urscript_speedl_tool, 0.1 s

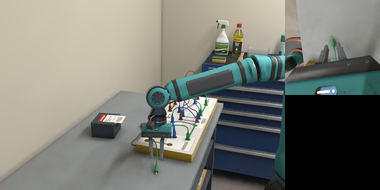R 45 637 1033, -2 97 -25, -100 0 9, 26. Base. Camera 703, 0 35 94, 100 1 0

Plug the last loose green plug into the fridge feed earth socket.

speedl(in_tool([-0.016, -0.002, 0.093, 0.01, -0.15, -0.10]), a=5)
rq_move(194)
set_base([0.000, 0.000, 0.00])
